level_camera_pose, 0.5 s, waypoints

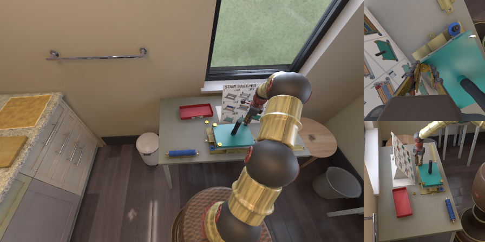R 450 854 633, 0 100 0, -48 0 -88, 23. Base. Camera 951, 0 80 60, 100 0 0
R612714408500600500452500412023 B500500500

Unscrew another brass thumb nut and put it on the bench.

R612714408500600500557500418018
